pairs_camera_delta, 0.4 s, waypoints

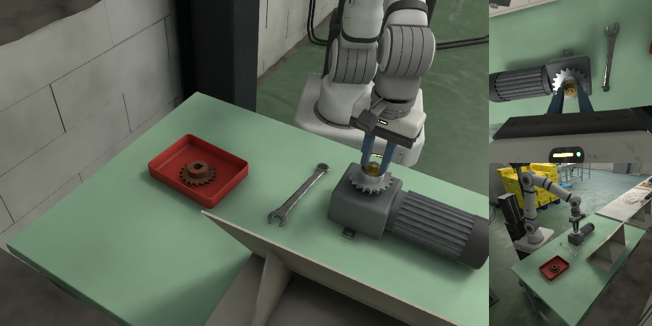R 239 -2 816, -1 74 68, -82 -39 42, 25. Camera 686, 1 -74 -67

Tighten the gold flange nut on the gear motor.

position x=+0 y=+0 z=+0 rotation rx=+0.1 ry=-7.4 rz=-6.7
